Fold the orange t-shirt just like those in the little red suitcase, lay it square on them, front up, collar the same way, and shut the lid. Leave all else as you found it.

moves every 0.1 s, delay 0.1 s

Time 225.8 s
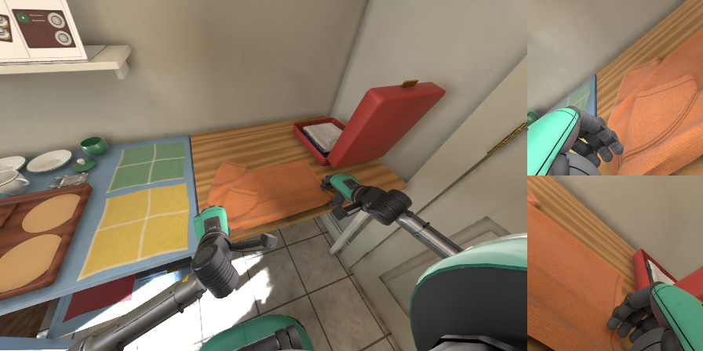C545 R560614344496595531473469591036t515521625i521572625m504572625r488572622l472574610e614574235 L475614313490595529532531411036t515479624i521428625m504428625r487427622l472425609e416595233 E483538

R498480500 L500480500
R498479500 L500479500
R498479499 L500479500
R499480499 L500480500500500501500
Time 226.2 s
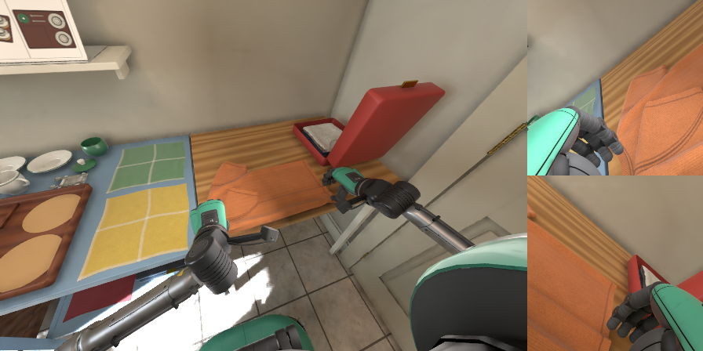C545 R559606344496595531473469591036t515521625i521572625m504572625r488572622l472574610e616572236 L475606313490595529533531411036t515479624i521428625m504428625r487427622l472425609e416594236 E483538

R499482499 L500483500
R499486500 L500487500
R499492500 L500492500
hold
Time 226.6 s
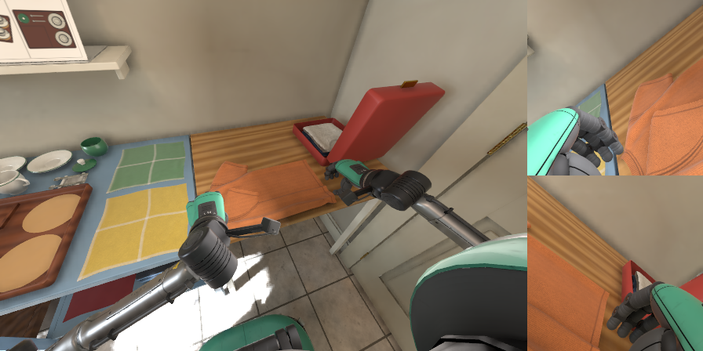C545 R558599343497595531473469591036t515521625i521572625m504572625r488572622l472574610e617571238 L475599313489595529532531411036t515479624i521428625m504428625r487427622l472425609e418594239 E483538

hold
hold
R497500507499500500500t500506500i500495500m500495500r500494500l500496500 L499500508499501500500t500495500i500504500m500505500r500505500l500504500
R494501514498501499500 L499501517498502499500
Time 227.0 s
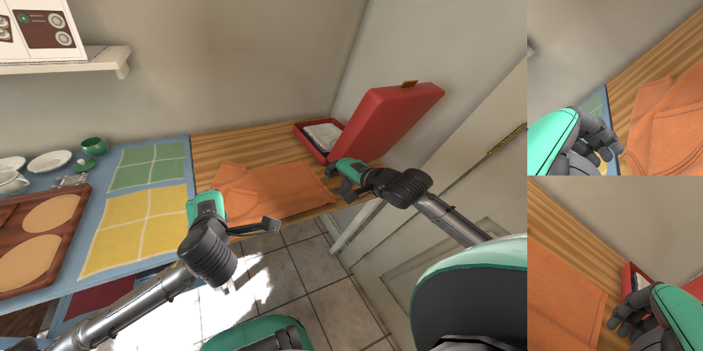C545 R558599344497595531473469591036t515521625i521572625m504572625r488572622l472574610e617570238 L475599313489595529532531411036t515479624i521428625m504428625r487427622l472425609e418594239 E483538

R492502519498501498500i500495500m500495500l500495500 L499501525498503499500i500504500l500504500e500494512
R491502522497501497500t501505499i500499500m500499500 L499501528498503499500t501492498i500503499
R490501524497501497500t501510497i500496499m500498499 L498501529497504499500t500499500i500501500
R489501525497502497500t501500500i500499500m500499500 L498501531497504499500t500501500
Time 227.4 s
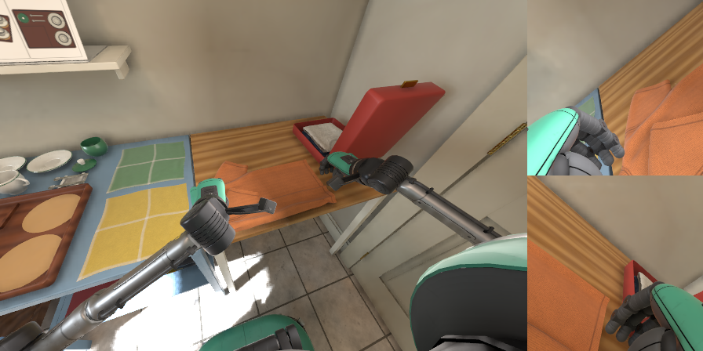C545 R555599352500596527473474593024t515528624i521567625m504567625r488567622l472569610e618568250 L474599323491596526529527408023t515471624i521433625m504433625r487432622l472430610e418592244 E483538

R489502526497502497500t500497501e496488540 L499501533497504499500
R490502527497502497500e491494537 L499501534497504499500
R490502528497502497500 L499501535497505499500
R489502527497502497500 L498502535497505499500
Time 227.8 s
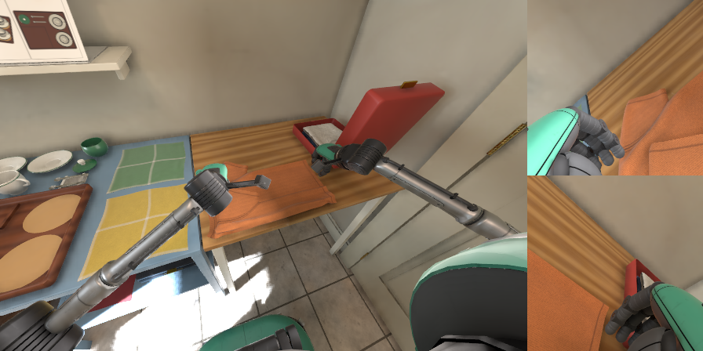C545 R551601363506597522475480595023t515528625i521566625m504566625r488566622l472569610e616564267 L474600337494598521524522405026t515474624i521433625m504433625r487432622l472430610e421589250 E483538

R488502526497502497500 L498501534497504499500
R488502525497501497500 L498501532497504499500
R489501524497501497500 L498501530498504499500
R490501522498501498500 L499501528498504499500e505488515
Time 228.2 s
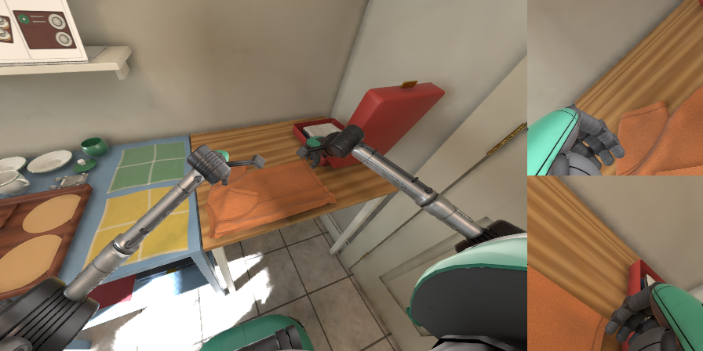C545 R547602374511598517476486596024t515527625i521566625m504566625r488566622l472569610e606571279 L473601351496599516518517403026t515474624i521433625m504433625r487432622l472430610e424585257 E483538

R491501519498501498500 L499501525498503499500
R493501516498501498500 L499500521499503499500
R496500509 L499500512
hold
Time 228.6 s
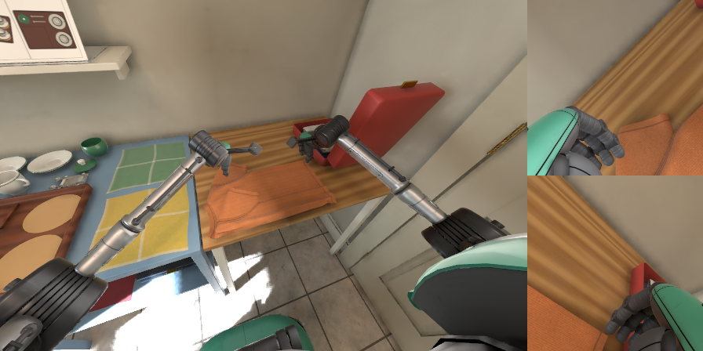C545 R544603381514598513477490597024t515527625i521566625m504566625r488566622l472569610e597574287 L473601361499599514513514402026t515474624i521433625m504433625r487432622l472430610e427580263 E483538

R500499500
hold
hold
R498500499 L498500500 B500499499
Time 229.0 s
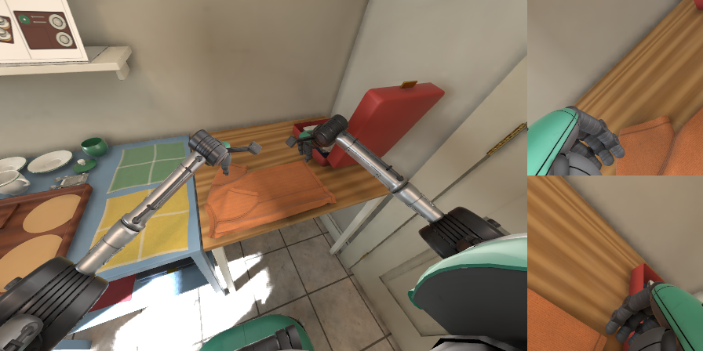C545 R543603382514598514477490597024t515527625i521566625m504566625r488566622l472569610e596574287 L473601361499599514513514402026t515474624i521433625m504433625r487432622l472430610e427580264 E483538

R495500499 L495500498 B500498498
R492500498 L493500497500499500500 B501496497
R489499498500499500500 L490500495 B502494495
R486500498 L487500495499498500500 B502492494
